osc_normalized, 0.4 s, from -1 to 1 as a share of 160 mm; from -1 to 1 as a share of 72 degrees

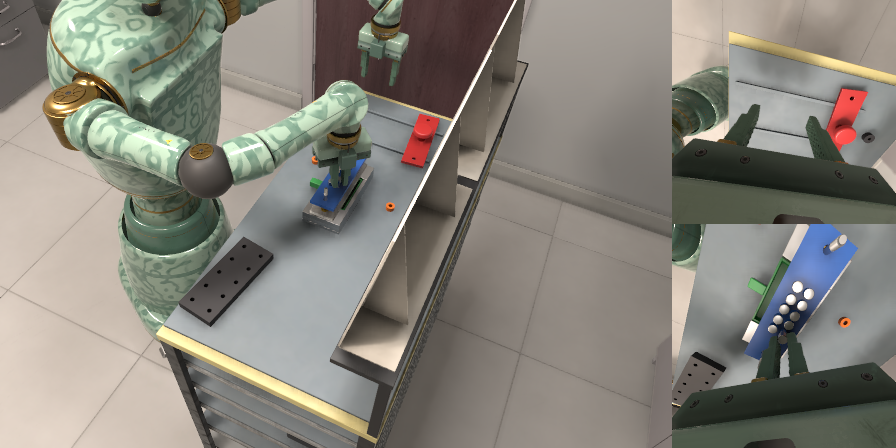R 538 -24 109, -1 1 -100, 73 68 0, 12. L 484 332 129, -1 -1 -100, 100 -1 -1, 65. Base. Camera 845 -808 984, -23 59 -77, 91 41 4

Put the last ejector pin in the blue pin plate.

[0.001, 0.003, -0.060, 0.000, 0.000, 0.000, 0.84, 0.000, 0.000, 0.000, 0.000, 0.000, 0.000, -0.19, 0.000, 0.000, 0.000]
